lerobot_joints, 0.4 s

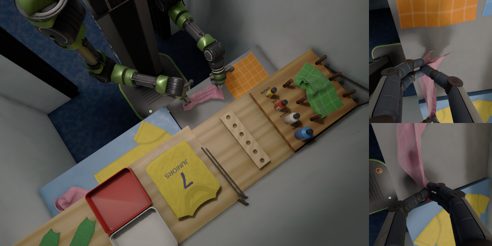R joints -39 -5 106 18 -106 43, 378 38 121, 42 14 -90, 91 -8 41, 0, tips 0 -10 144, 12 1 146, -12 2 145. L joints 4 -24 119 13 -54 160, 392 221 119, 6 0 -100, 97 -21 6, 0, tips 0 -8 140, 12 -21 146, -12 -18 145. Torso joints 679. Base. Camera 664 -168 1376, -16 10 -98, 57 82 0
{"right_j1.pos": -39.4, "right_j2.pos": -5.2, "right_j3.pos": 106.0, "right_j4.pos": 17.8, "right_j5.pos": -105.9, "right_j6.pos": 43.1, "right_grip.pos": 0, "right_thumb_x.pos": 0.0, "right_thumb_y.pos": -10.2, "right_thumb_z.pos": 144.2, "right_index_x.pos": 11.5, "right_index_y.pos": 1.3, "right_index_z.pos": 145.9, "right_middle_x.pos": -11.5, "right_middle_y.pos": 2.3, "right_middle_z.pos": 145.4, "left_j1.pos": 4.0, "left_j2.pos": -23.7, "left_j3.pos": 119.1, "left_j4.pos": 13.3, "left_j5.pos": -53.6, "left_j6.pos": 159.6, "left_grip.pos": 0, "left_thumb_x.pos": 0.0, "left_thumb_y.pos": -7.9, "left_thumb_z.pos": 140.2, "left_index_x.pos": 11.5, "left_index_y.pos": -20.8, "left_index_z.pos": 145.8, "left_middle_x.pos": -11.5, "left_middle_y.pos": -18.3, "left_middle_z.pos": 145.2, "t1.pos": 679.1, "forward.pos": 0.0, "left.pos": 0.0, "turn_left.pos": 0.0}

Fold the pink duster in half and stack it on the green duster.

{"right_j1.pos": -38.9, "right_j2.pos": -6.1, "right_j3.pos": 109.9, "right_j4.pos": 17.5, "right_j5.pos": -105.9, "right_j6.pos": 43.1, "right_grip.pos": 0, "right_thumb_x.pos": 0.0, "right_thumb_y.pos": 8.2, "right_thumb_z.pos": 134.8, "right_index_x.pos": 11.5, "right_index_y.pos": -13.3, "right_index_z.pos": 138.3, "right_middle_x.pos": -11.5, "right_middle_y.pos": -11.7, "right_middle_z.pos": 138.2, "left_j1.pos": 3.8, "left_j2.pos": -22.8, "left_j3.pos": 122.0, "left_j4.pos": 12.8, "left_j5.pos": -56.9, "left_j6.pos": 160.3, "left_grip.pos": 0, "left_thumb_x.pos": 0.0, "left_thumb_y.pos": -17.0, "left_thumb_z.pos": 134.4, "left_index_x.pos": 11.5, "left_index_y.pos": -7.4, "left_index_z.pos": 141.3, "left_middle_x.pos": -11.5, "left_middle_y.pos": -6.9, "left_middle_z.pos": 141.0, "t1.pos": 679.1, "forward.pos": 0.0, "left.pos": 0.0, "turn_left.pos": 0.0}
